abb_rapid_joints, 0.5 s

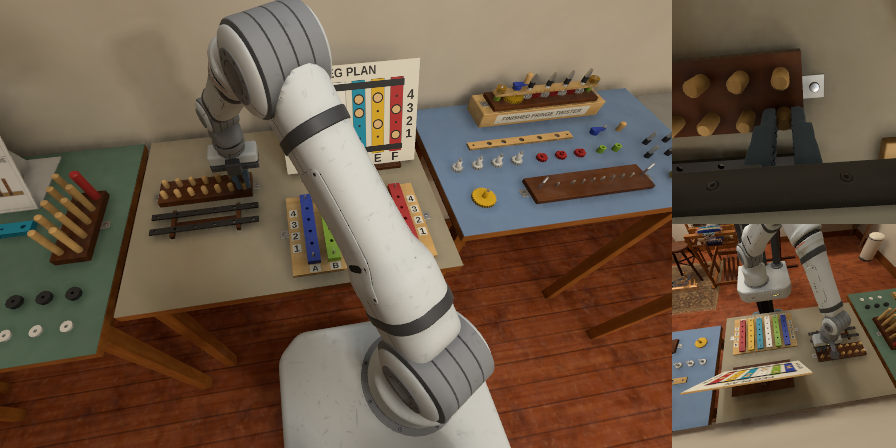R joints -28 45 91 0 44 28, 586 285 25, 1 1 -100, -1 -100 -1, 13. Torso joints 468. Base. Camera -7 138 675, 55 -9 -83, -16 -99 0
MoveAbsJ [-28.4,44.6,90.5,0.4,44.3,28.5], vmax, fine, tool0;
g_MoveTo 12.5;
Set_torso [468.2];
Set_base [0.0,0.0,0.0];

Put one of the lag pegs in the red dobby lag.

MoveAbsJ [-26.4,36.9,95.8,0.4,46.8,26.6], vmax, fine, tool0;
g_MoveTo 0.1;
Set_base [-0.2,0.0,0.0];
